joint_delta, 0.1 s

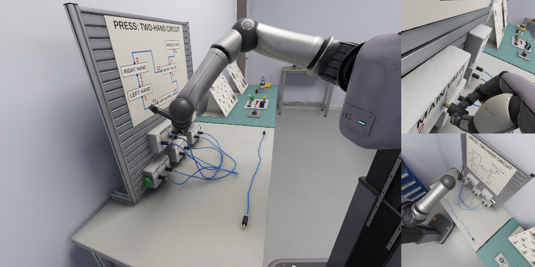R joints 116 19 33 85 85 79 0, 579 -231 174, 48 -19 -86, -36 -93 0, 2, tips 14 30 104, 14 50 105, 6 38 53, -8 36 46. Torso joints 825. Base. Camera 437 380 479, 6 -90 -44, -100 -3 -8

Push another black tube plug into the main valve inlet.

R498500499494499498497498t503515494i502483493r500500500 B500500500
